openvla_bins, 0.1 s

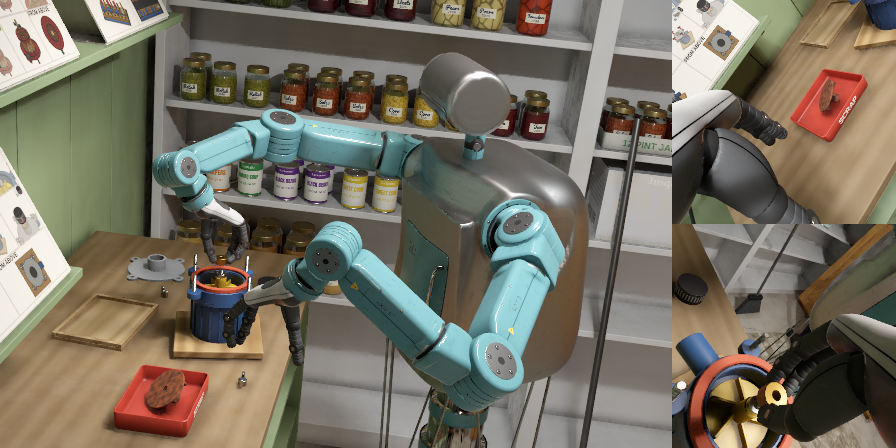R -231 66 1818, -9 93 35, 91 -6 41, 17, tips 15 30 124, 25 62 125, 7 61 125. L -108 191 1390, -9 93 35, 89 24 -39, 95, tips 15 9 124, 21 -98 126, 4 -103 126. Base. Camera 1760, 9 -93 -35

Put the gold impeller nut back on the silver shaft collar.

128 129 129 126 127 129 7 128 128 128 128 128 128 128 128 128 128 128 128 128 128 128 252 128 128 128 128 128 128 128 128 128 128 128 128
